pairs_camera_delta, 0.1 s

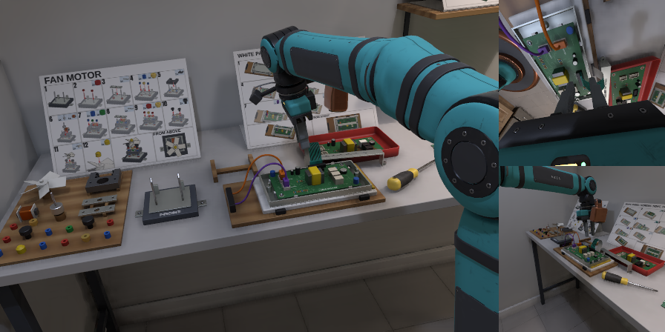R 129 -62 968, 25 83 51, -14 -49 86, 28. Camera 566, -8 -86 -50

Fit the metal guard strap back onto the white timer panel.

position x=+58 y=-22 z=+29 rotation rx=+0.1 ry=-0.5 rz=+3.9
